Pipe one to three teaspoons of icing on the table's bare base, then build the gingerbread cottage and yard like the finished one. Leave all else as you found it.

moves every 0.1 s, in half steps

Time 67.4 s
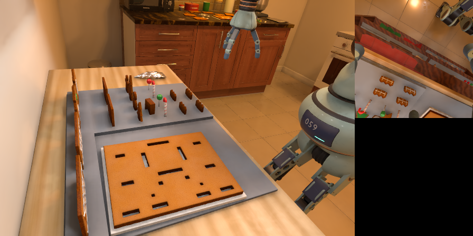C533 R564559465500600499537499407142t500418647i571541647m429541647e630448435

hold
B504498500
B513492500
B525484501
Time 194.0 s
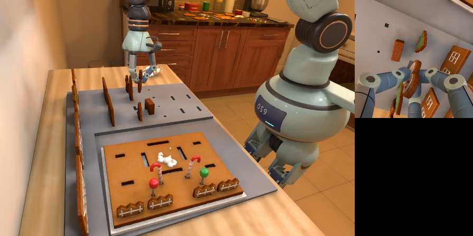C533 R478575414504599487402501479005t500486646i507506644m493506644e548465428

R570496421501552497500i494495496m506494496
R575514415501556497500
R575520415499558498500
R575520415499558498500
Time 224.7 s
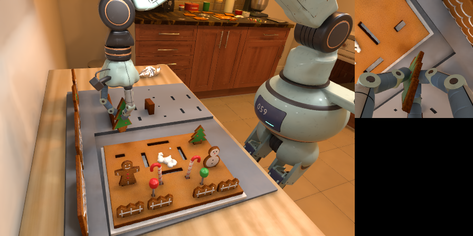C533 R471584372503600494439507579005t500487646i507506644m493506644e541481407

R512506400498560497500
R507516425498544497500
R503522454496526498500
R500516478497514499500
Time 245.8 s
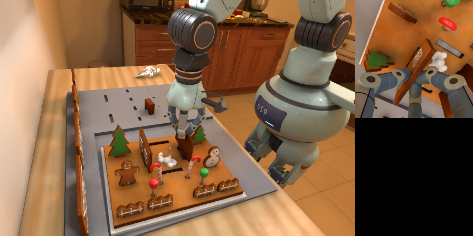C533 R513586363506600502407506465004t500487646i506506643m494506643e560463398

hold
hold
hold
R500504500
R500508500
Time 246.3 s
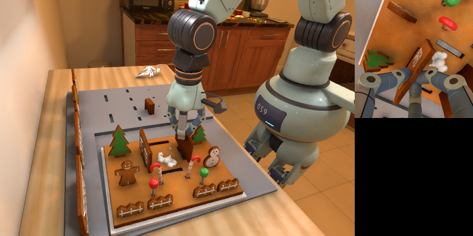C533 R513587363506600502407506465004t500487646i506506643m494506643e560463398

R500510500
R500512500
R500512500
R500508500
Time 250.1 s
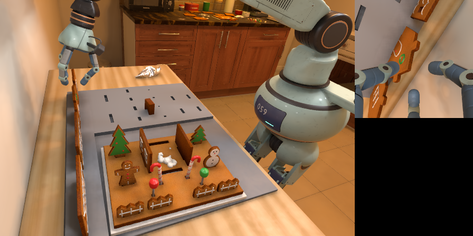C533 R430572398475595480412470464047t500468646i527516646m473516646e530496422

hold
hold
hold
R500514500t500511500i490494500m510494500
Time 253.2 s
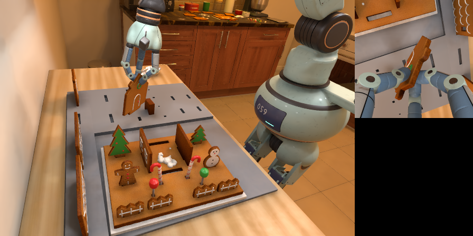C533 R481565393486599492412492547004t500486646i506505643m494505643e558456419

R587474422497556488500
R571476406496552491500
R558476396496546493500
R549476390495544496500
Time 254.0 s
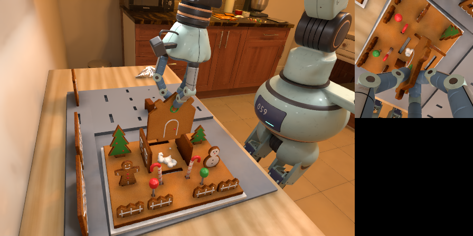C533 R505556350490599495459500591004t500486646i506505643m494505643e571452403

R518512452501518494500
R507510478501508494500
R501504494
hold
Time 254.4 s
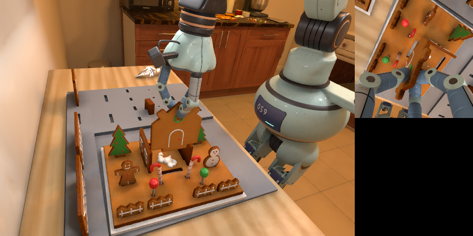C533 R507558345492600496464501593004t500487646i506505643m494505643e570455398

hold
R501522502496500501500
R501544504494502499500m509492494
R499558503497502499500
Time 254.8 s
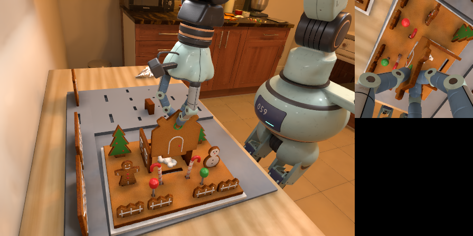C533 R507564346493600494465503594004t500487646i506505643m494505643e569456398

R498562501498500501500t500513493i490492493m511492493
R498554504
R498538508
R497526507
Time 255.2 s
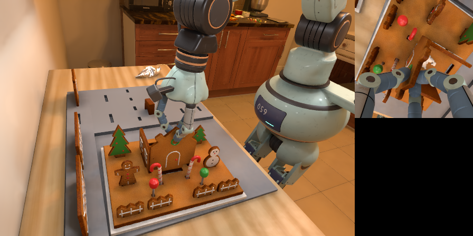C533 R507575347492599494465503594004t500486646i506505643m494505643e565460396

R498518504
hold
hold
R502500499
hold
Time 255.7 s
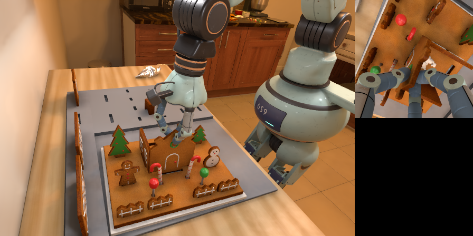C533 R506577347492599494465503594004t500486646i506505643m494505643e565461395

R500500500
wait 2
R500500500
R500504500
R500508500
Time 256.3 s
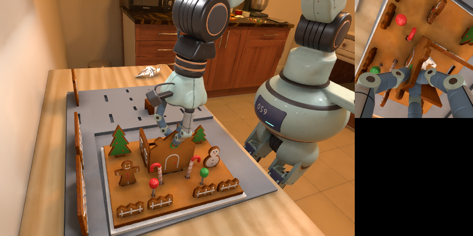C533 R506577347492599494465503594004t500486646i506505643m494505643e564461395

R500508500
R500508500
R500508500
R501508502
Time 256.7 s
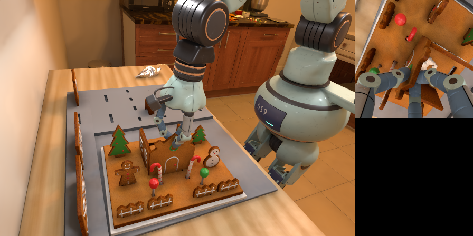C533 R506579347492599494465503594004t500486646i506505643m494505643e564462395

R501506502
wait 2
R499502498t500510495i492494495m508494495
Rt500503498i497498498m503498498
R500500500t500499500i501500500m499501500
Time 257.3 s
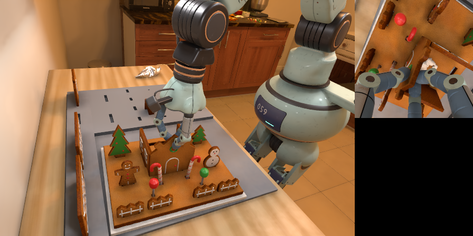C533 R506580347492599494465503594005t500485646i506505643m494505643e563462395

Rt500497500i503502500m497502500
Rt500496500i504502500m496503500
Rt500483500i516508502m484508502
Rt500485500i517508503m483508503
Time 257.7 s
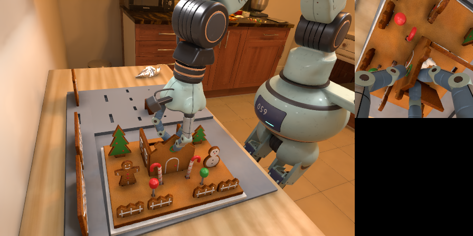C533 R506580347492599494465503594024t500475647i515510644m486510644e563462395

Rt500489500i515507503m485507503
Rm491504502
Ri504502501
hold
hold
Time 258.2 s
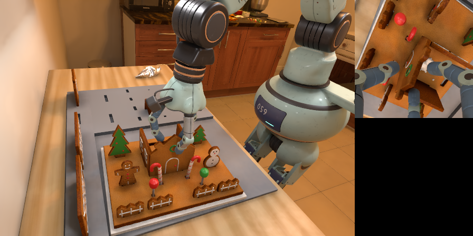C533 R506580347492599494465503594045t500468646i526515646m474515647e563462395

R498496501
R497476502500502500500
R491458508500506500500
R470456527498516501500
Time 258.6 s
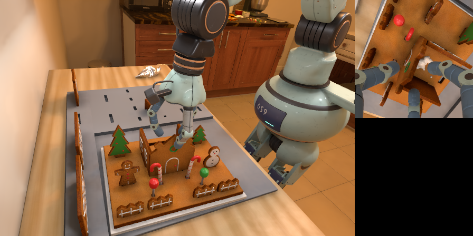C533 R505575348492599494467503594046t500468646i526515647m474516647e565460396

R443466548497528502500
R423490564496538501500
R414512573496544501500
R410518578495548503500
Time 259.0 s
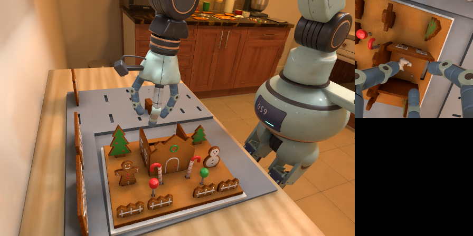C533 R490572361489599493493506600046t500468646i526515647m474516647e559462402

R410514580496548505500
R412508584497546507500i501500500
R412502584497546507500
R413498585496546508500
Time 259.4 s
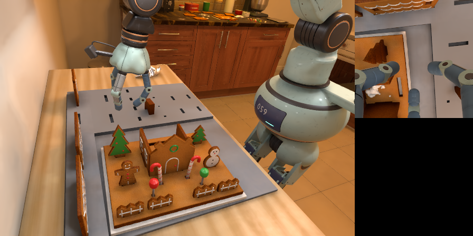C533 R470574379484599495528509595046t500468646i527515647m474516647e550468409

R413494585496544508500
R416492586497544509500
R414490587497546509500
R414490587495546511500
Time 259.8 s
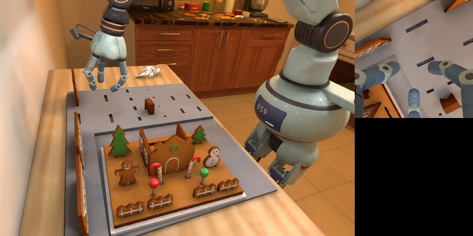C533 R451573398477597498558515580046t500468646i527515647m474516647e542475417

R414490587493544512500
R416490586492542510500
R416490583492542510500
R420496581492542513500
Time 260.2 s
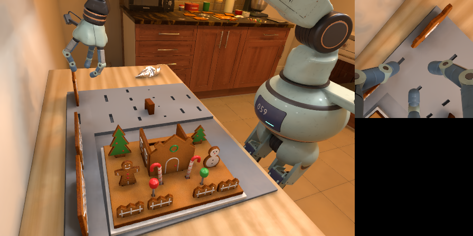C533 R432570417471596501580524555046t500468646i527515647m474516647e533487425

R430502571492536513500
R448510552493526512500
R468518531495516511500
R483512514498508508500
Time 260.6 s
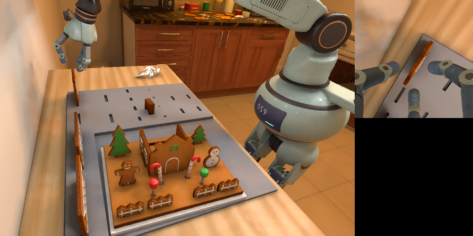C533 R420572429464593503587533536046t500468646i527515647m474516647e528500431

hold
hold
R500500500
R500504500t500505500i495497500m506497500
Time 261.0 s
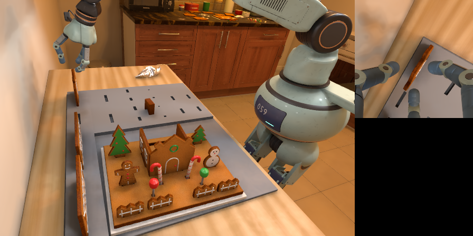C533 R419573429462593504587534535046t500468646i527515647m474516647e528500431

R502524499t500511500i490494500m511493500
R501542497t500511500i490494500m511493500
R499544498t500512500i489494500m511493499
R500534500t500510500m506497499
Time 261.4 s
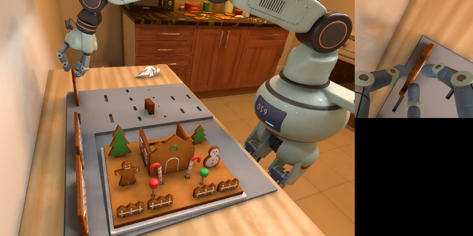C533 R419580429462593504587534535023t500480646i518510647m484509647e527503431

R500520500t500505500m505497500
Rt500501500i499499500m501499500
Rt500505497i493496496m507495496
Rt500511494i486492492m513491491
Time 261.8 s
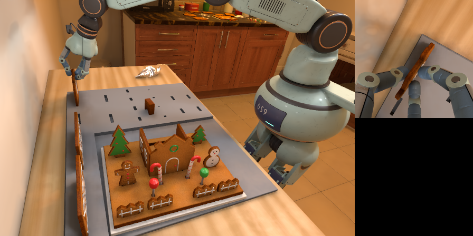C533 R419583429462593504587534535014t500484647i513507646m488508647e527504431

Rt500514492i483490488m517489488
Rt500514492i487491491m513489491
Rt500515492i490491493m509490493
Ri491491494m508490494
Ri491490494m508489494
Ri492490494
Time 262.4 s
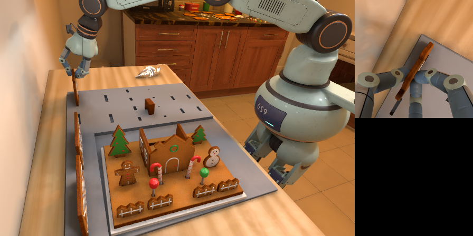C533 R419583429463593504587534535005t500485646i506506643m495507643e527504431

R500496500
R505478497500496500500
R513460491502492499500t500516492i492489493m507488494
R540456470508478497500
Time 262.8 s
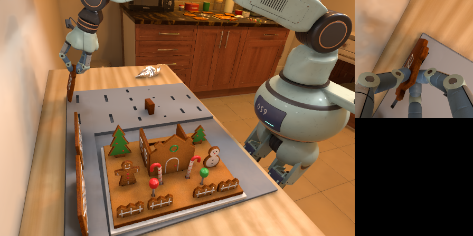C533 R421577428463593503586533540004t500486645i507505644m495506644e528500430

R568464451513464494500t500514493i488492491m512491491
R587466439513454491500
R594470432514448488500
R596472431514446488500i488491492
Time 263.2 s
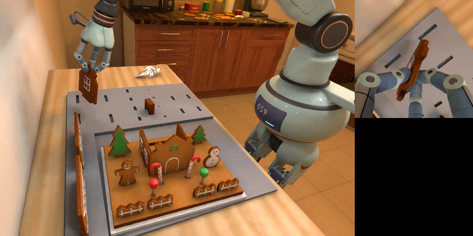C533 R441570414468595501567522571004t500487645i506506644m495506644e539478425

R598472431512444489500t500513494
R597472432510444491500m511490492
R597472429510444491500i489492492
R596472428510442491500t500512493m510491492
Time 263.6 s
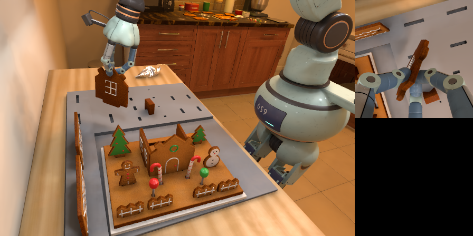C533 R462564399474596497532512594004t500487646i506506644m495506644e551463420

R597472429510442491500t500511494i490492493m509491493
R597472429509444492500i491493494m508492494
R597472429507444493500t500510495i492493494
R592478433506446494500
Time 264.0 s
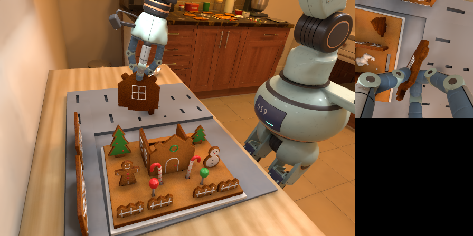C533 R484558384480598494491505599004t500487645i506506644m495506644e564452416

R582484440506450494500
R561498454504462495500
R538512470501476494500
R519512485
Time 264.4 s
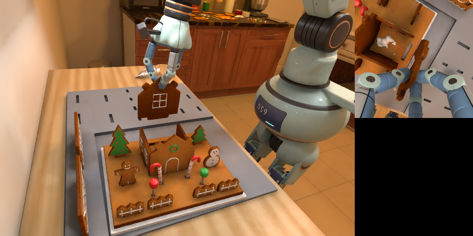C533 R496558375485598492466503594004t500487646i506506644m495506644e571449413

hold
hold
R498498501500500500500
R500502500498500501500
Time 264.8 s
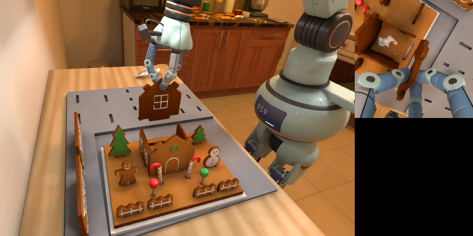C533 R496558375485599492466503594004t500487646i506506644m495506644e571449413

R502520499493502500500
R502538499487504499500
R500554500490504500500
R500562500
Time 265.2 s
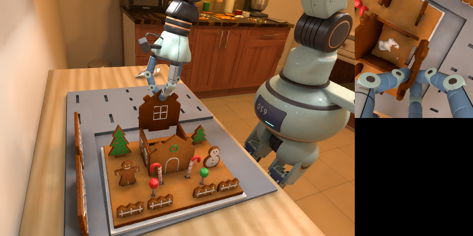C533 R497566375485598486469509594004t500487646i506506644m495506644e568450413

R501552494
R503536493
R504524495
R502518496
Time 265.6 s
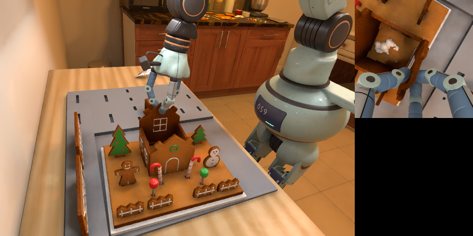C533 R497575374485598486469509595004t500487646i506506644m495506644e564454411

R499510498
hold
hold
hold
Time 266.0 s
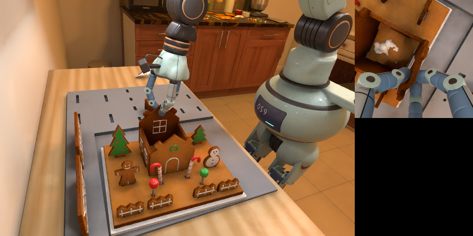C533 R497576374485598485469509595004t500487646i506506644m495506644e563455410

hold
hold
R501502502
R501506502
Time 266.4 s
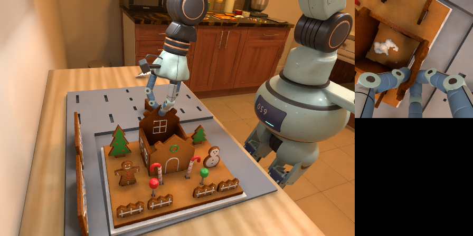C533 R497577374485598485469509595004t500487646i506506644m495506644e563455410

R500510500
R500510500
R500510500
R500510500
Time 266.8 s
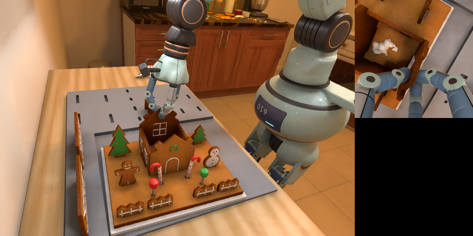C533 R497579374485598485469509595004t500487646i506506644m495506644e562456410

R500506500
R500502500
R500500500
hold
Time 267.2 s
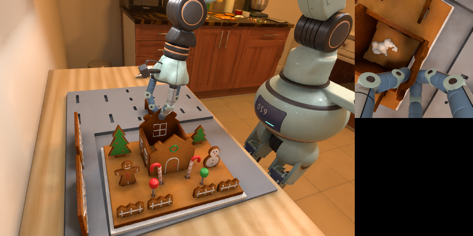C533 R497579374485598485469509595004t500487646i507506644m495506644e562456410

hold
hold
hold
hold
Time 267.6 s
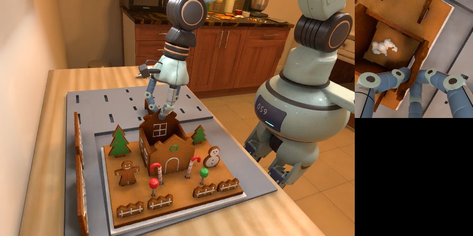C533 R497579374485598485469509595004t500487646i507506644m495506644e562456410

Rt500506497i495496497m504496497
Rt500501500i499500500m501500500
Rt500498500i502501500m498501500
Rt500496500i504502500m497502500
Rt500490500i509504501m490504501
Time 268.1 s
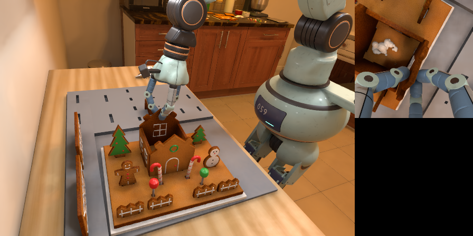C533 R497579374485598485469509595010t500484646i509507644m493508644e562456410

Rt500484500i514507502m485506502
Rt500489501i513506502m485506502
Ri510504501
Rm494502501
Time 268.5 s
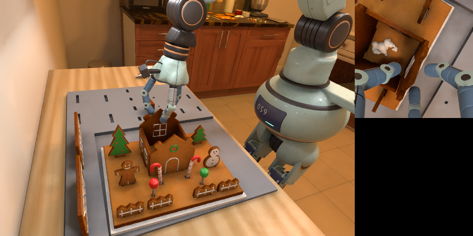C533 R497579374485598485469509595038t500471647i523513646m478514646e562456410

hold
hold
hold
R499488498500498500500
R499468498
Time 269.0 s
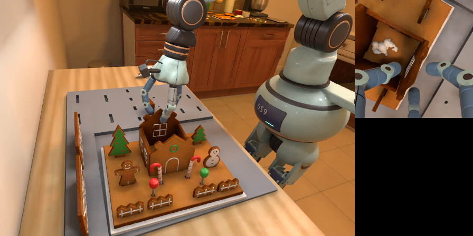C533 R497578374485598485468509594041t500471647i524514646m476514647e562456410

R493452490501490502500
R481444469503474505500
R469454446504456509500
R453482428506440513500
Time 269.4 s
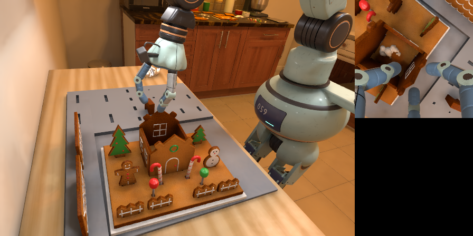C533 R493568367484597484450506587041t500471647i524514646m476514647e565454409

R446504416508430516500
R446516413510428518500
R445520412510426518500
R443522413508426519500
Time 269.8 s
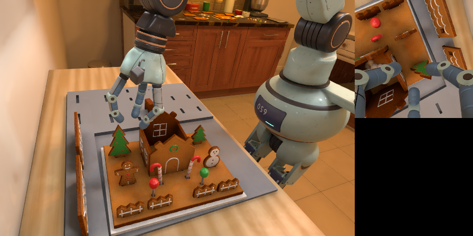C533 R481570348482597482413493549041t500471647i524514646m476514647e557465400

R445524412509426520500
R443524413510428522500
R446524413510430522500
R448528419509434520500
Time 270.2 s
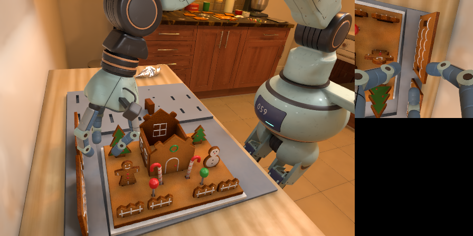C533 R469575329479595478403477495041t500471647i524514646m476514647e549483389

R457530433508444516500
R471532454506462513500
R483526475503480508500
hold
